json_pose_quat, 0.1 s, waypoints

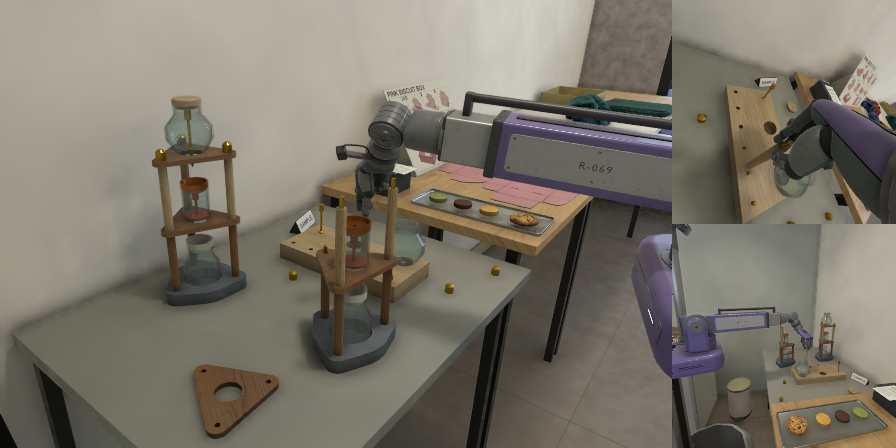R 657 -124 187, 0 0 -100, 50 -86 0, 9, tips 16 35 121, 24 59 122, 6 60 123, -8 29 70, -16 30 60. Base. Camera 355 849 587, 32 -86 -40, -93 -36 2
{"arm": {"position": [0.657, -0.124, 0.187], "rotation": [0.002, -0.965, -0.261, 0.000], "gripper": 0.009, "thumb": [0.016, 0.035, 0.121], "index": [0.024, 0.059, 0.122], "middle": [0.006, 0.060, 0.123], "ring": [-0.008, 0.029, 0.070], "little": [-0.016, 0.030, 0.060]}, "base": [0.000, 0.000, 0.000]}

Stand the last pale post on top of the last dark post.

{"arm": {"position": [0.661, -0.105, 0.233], "rotation": [-0.001, -0.965, -0.261, 0.002], "gripper": 0.000, "thumb": [0.016, 0.044, 0.118], "index": [0.023, 0.054, 0.121], "middle": [0.006, 0.054, 0.121], "ring": [-0.008, 0.028, 0.066], "little": [-0.016, 0.031, 0.058]}}
